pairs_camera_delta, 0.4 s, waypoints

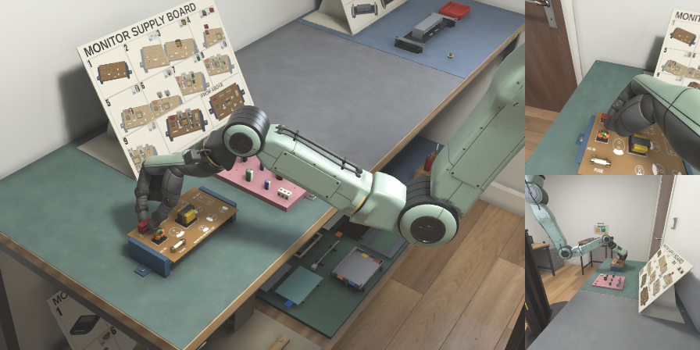R -210 80 1236, -35 90 25, -72 -43 54, 0, tips 20 44 149, 22 70 150, 8 54 75, -13 51 67. Camera 876, 6 -80 -59

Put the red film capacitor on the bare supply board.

position x=+0 y=+4 z=+3 thumb thumb_x=+0 thumb_y=+3 thumb_z=-1 index index_x=+0 index_y=-3 index_z=-1 middle middle_x=+0 middle_y=+0 middle_z=+0 ring ring_x=+0 ring_y=-1 ring_z=+1
